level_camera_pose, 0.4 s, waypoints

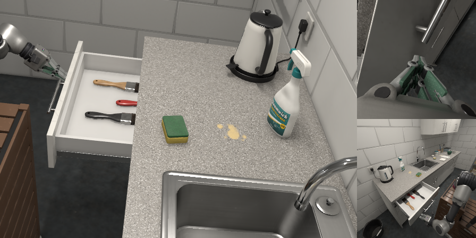R -311 1023 1461, 82 58 -2, -57 80 -18, 0. Camera 1186, 9 62 78, 99 -14 0
R422756615582558498443580482000

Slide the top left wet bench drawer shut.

R432758615581558498443580482000
